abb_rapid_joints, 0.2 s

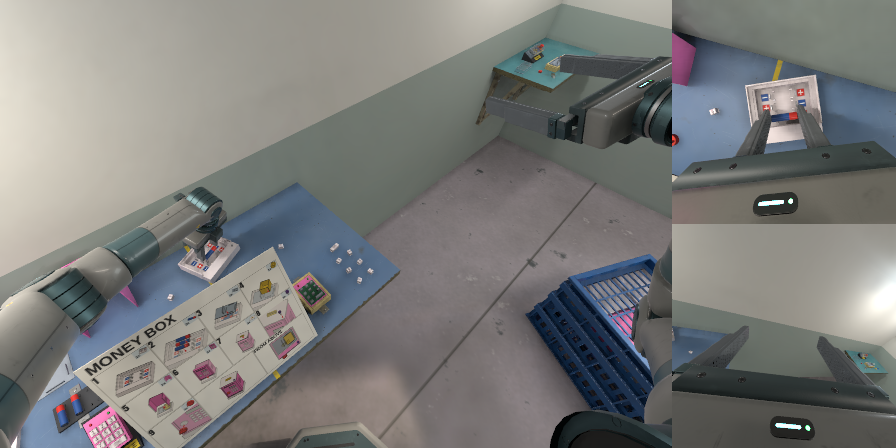R joints 27 44 18 143 -125 90 4, 567 -361 621, 93 23 -29, 31 -91 28, 128. L joints 49 27 -64 63 -144 78 96, 714 336 60, 17 29 -94, 87 -50 0, 49. Torso joints 914. Base. Camera 132 -9 854, 63 -6 -78, -10 -99 0
T_ROB_R: MoveAbsJ [27.5,43.7,18.0,143.4,-124.8,89.8,4.4], vmax, fine, tool0;
T_ROB_R: g_MoveTo 128.0;
T_ROB_L: MoveAbsJ [48.6,27.0,-64.4,62.8,-144.4,78.2,95.9], vmax, fine, tool0;
T_ROB_L: g_MoveTo 49.2;
Set_torso [914.5];
Set_base [0.0,0.0,0.0];

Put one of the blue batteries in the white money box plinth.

T_ROB_L: MoveAbsJ [48.5,26.7,-64.4,62.3,-144.4,77.8,95.8], vmax, fine, tool0;
T_ROB_L: g_MoveTo 40.0;
